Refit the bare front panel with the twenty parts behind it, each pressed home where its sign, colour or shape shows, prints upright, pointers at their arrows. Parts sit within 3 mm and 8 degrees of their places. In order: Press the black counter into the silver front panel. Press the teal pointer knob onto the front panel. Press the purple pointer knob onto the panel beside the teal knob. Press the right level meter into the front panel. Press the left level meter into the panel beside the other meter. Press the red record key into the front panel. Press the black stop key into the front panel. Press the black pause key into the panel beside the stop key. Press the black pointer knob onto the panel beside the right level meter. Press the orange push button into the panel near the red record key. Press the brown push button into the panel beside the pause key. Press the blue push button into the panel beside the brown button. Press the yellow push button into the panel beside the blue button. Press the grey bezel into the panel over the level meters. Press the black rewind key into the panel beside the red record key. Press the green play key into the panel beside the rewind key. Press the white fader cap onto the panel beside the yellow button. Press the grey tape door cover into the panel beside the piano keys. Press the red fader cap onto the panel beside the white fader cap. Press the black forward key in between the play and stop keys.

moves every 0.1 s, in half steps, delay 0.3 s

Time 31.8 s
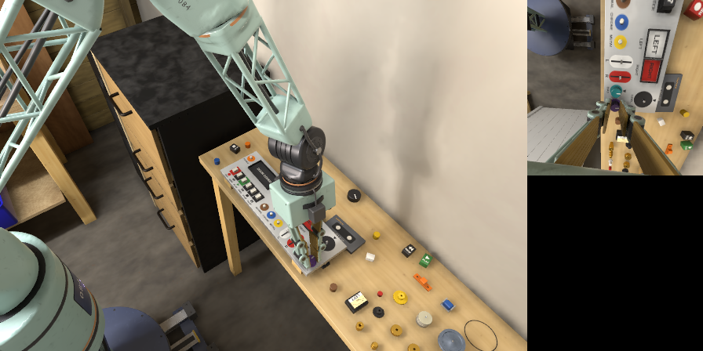C551 R522720364513597479586500551020e457535367

R500514498
R500518498
R500522498
R500522498
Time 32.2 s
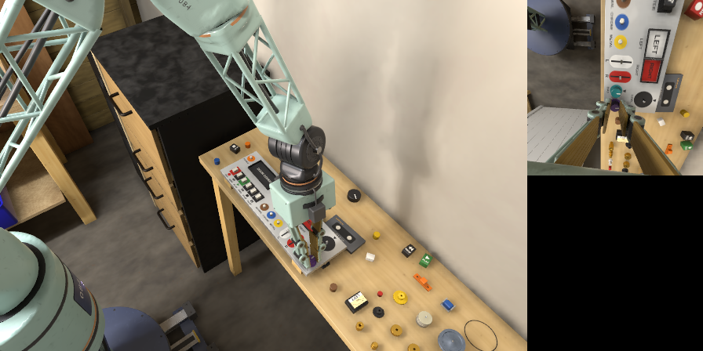C551 R522720364513597479586500552020e457535367

R500522498
hold
hold
R500512498
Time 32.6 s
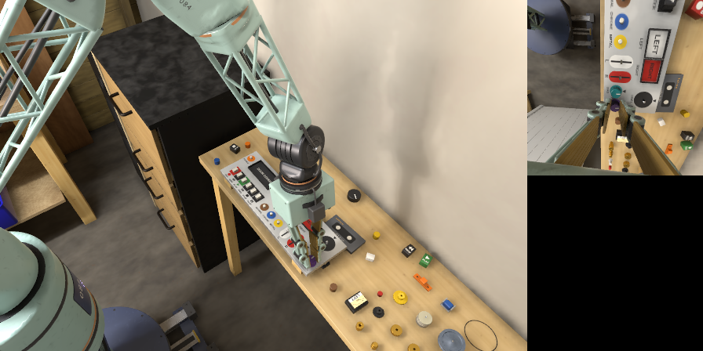C551 R522720364513597478586500552020e457535368

R500502498502500502510
R500502498502500500509
hold
R500500498
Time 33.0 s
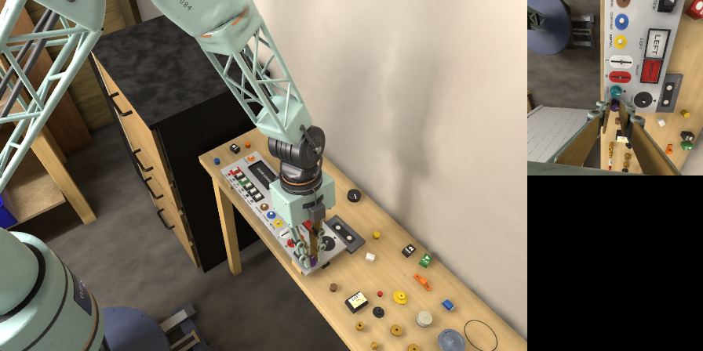C551 R522720364513597478586500551020e457535368

R500496500
R500474500
R500452508500496502528
R491448540500480506500
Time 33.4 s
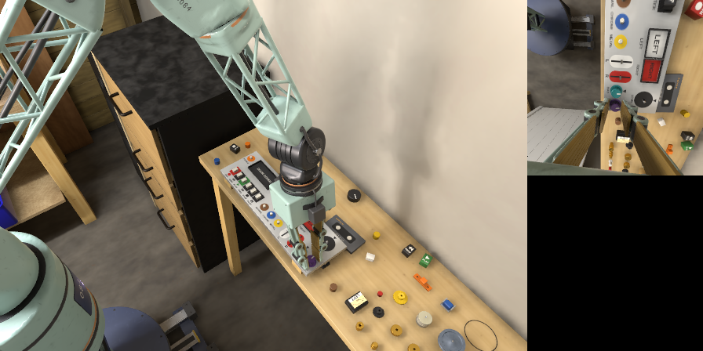C551 R522720364513597479586499551030e457535367

R485462580500462512500
R478478607499456514500
R478486621502458512500
R477492625504462510500
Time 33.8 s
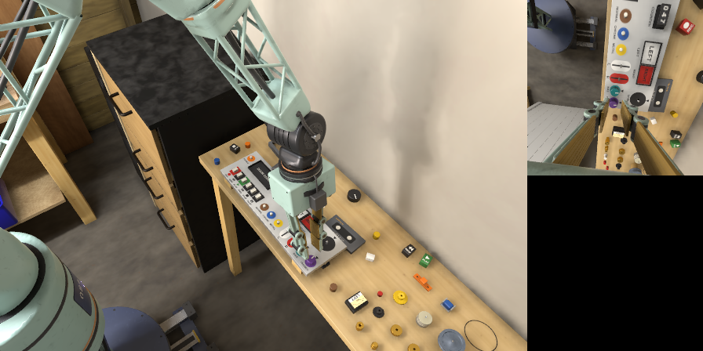C551 R521712370513597480580502560036e451530367

R475494625504464510500
R475496625504466510500
R475498627506466510500
R475500625506466508500
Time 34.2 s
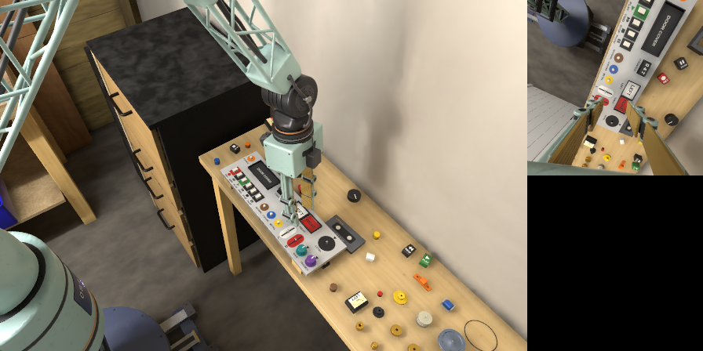C551 R516709395510598483558508581058e446529379

R475502627506466508500
R475504627506466508500
R477504625508466508500
R475504625508466508500
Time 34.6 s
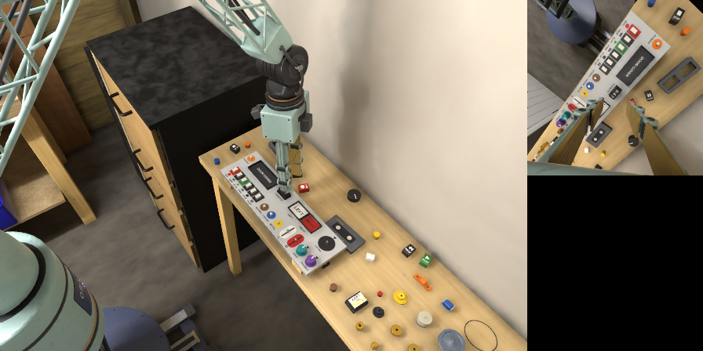C551 R511708421508599486536510593058e442531392

R475504627508466506500
R475506627508466506500
R475508625508464506500
R477512625508462506500
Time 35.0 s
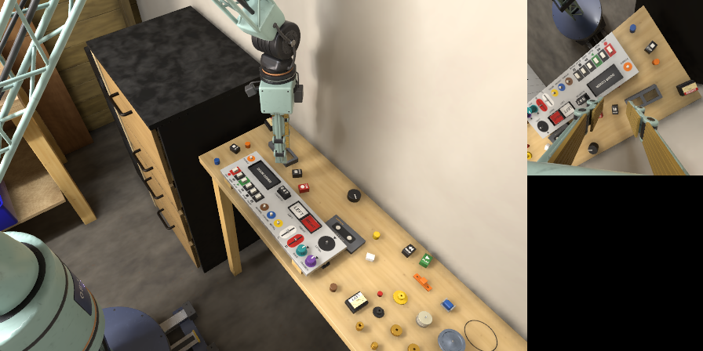C551 R506708448505599490511509599058e439536406

R477512623508462506500
R480514613508464506500
R480516599508466504500
R485520578510470502500
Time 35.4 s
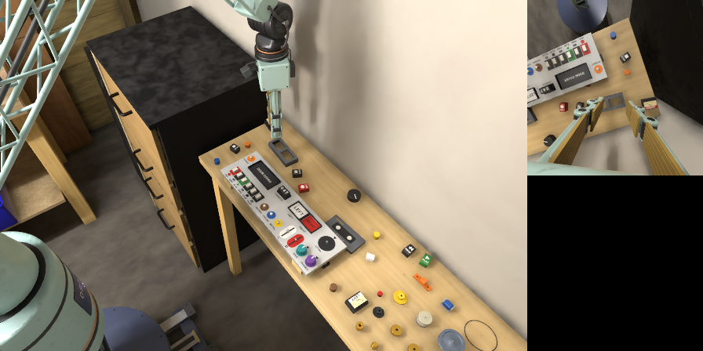C551 R501710474503600493484507599058e437543419

R488520556510474502500
R497516530508482502500
R500510512506490502500
R500506502504496500500
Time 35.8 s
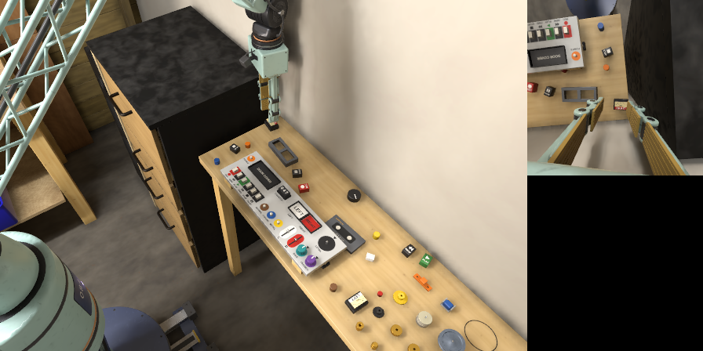C551 R497713493501600497461503592058e436550430

R500502500502498500500
hold
hold
hold
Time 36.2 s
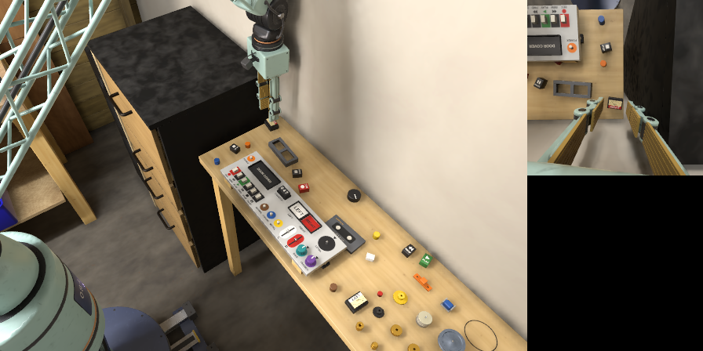C551 R497715496500600499455501589058e436552431

hold
R506506502504500492500
R510510502507500486500
R508516502507500484500
R508522504507500486500
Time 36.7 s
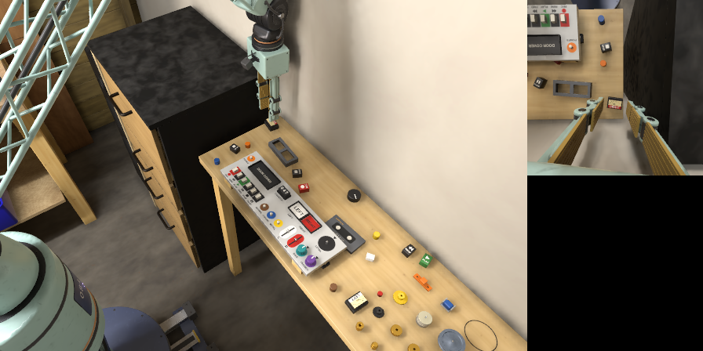C551 R497715496500600500455500589058e436552431

R504526504
R502526502502500496500
R500528500
R498530500
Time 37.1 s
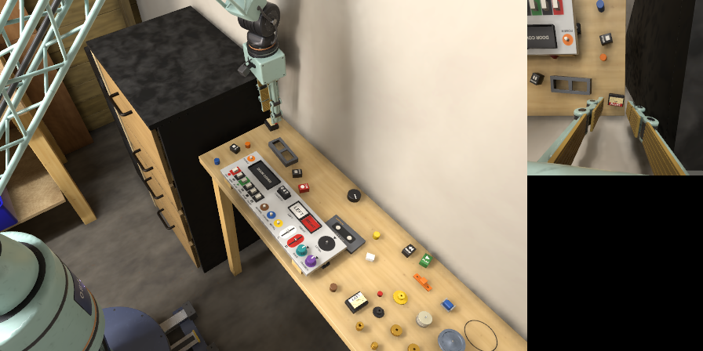C551 R499718496510599504455501589058e434551431

R500528500
R500524500
R500516500
R500510500
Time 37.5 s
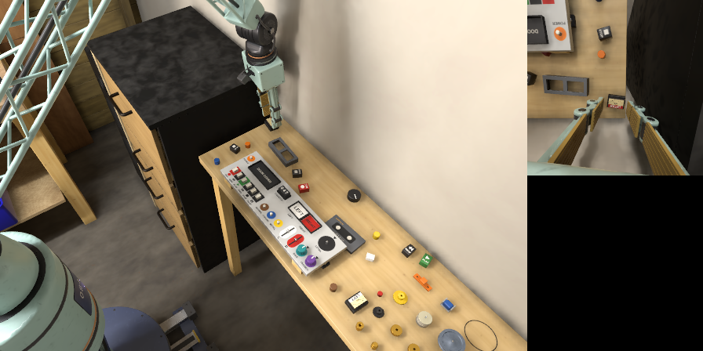C551 R499724497511599505455501589058e436554433

R500506500
hold
hold
R500500500500500500479
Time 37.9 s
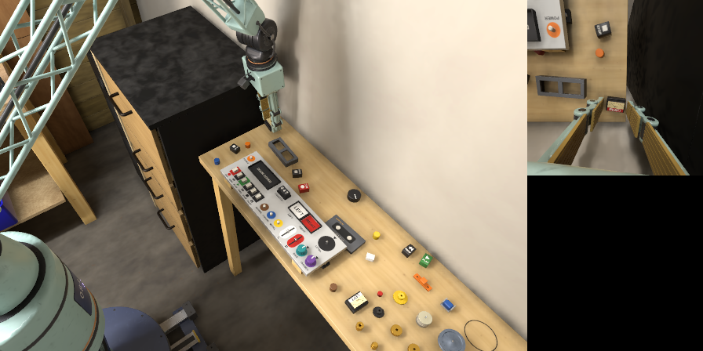C551 R499728497511599505455501589058e437556434

hold
hold
hold
hold
hold
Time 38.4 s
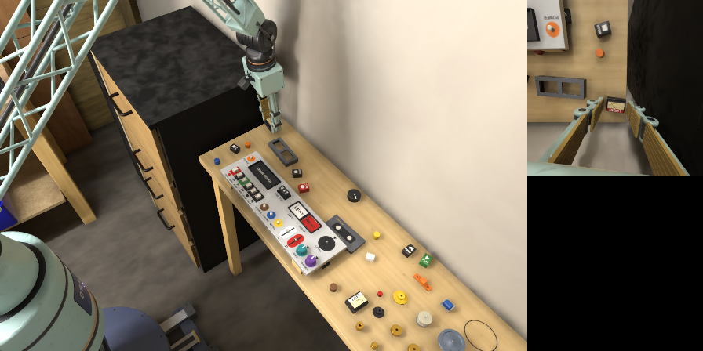C551 R499728497511599505455501589056e437556434

hold
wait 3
R500474500
R500446496500506500500
R505432478502532504500
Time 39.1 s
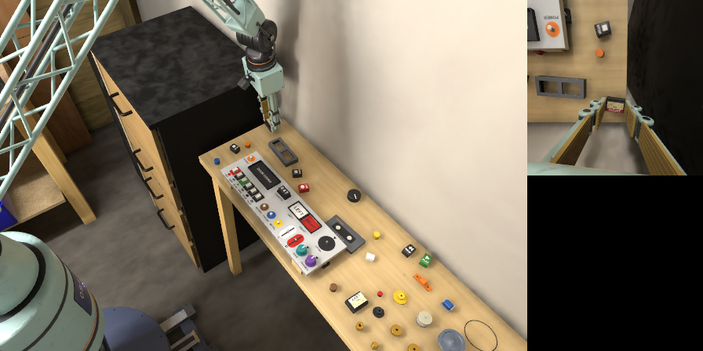C551 R499728497511599505455501589045e437556434

R512440456504560508500
R521452427504578512500
R524462401504586512500
R528474385502590510500
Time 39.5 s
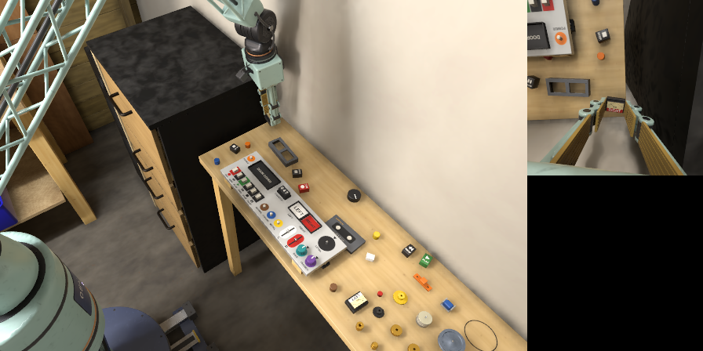C551 R499719495512599505464500593045e434550430

R530480381500590510500
R532482379498588508500
R533488375496586508500
R531490373496586508500
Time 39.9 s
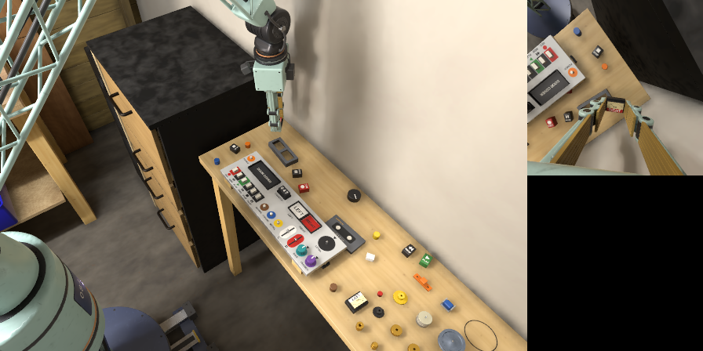C551 R504711476507600504525495597045e437542417

R531494373494586508500
R533498375494584506500
R533500375492586506500
R531502373490586504500
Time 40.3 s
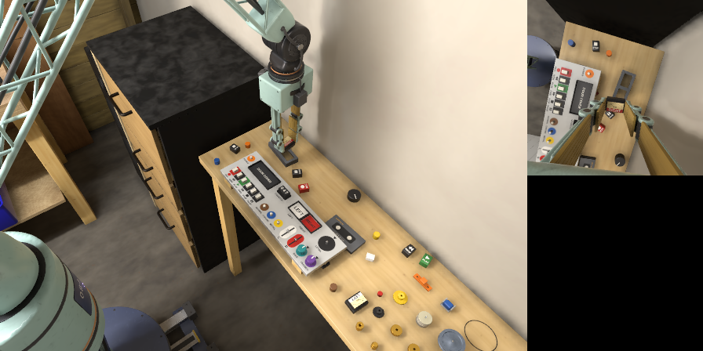C551 R511708450502600501578498562045e443537403

R533504375490588504500
R533506377488588504500
R530510383488588504500
R526514403488580502500
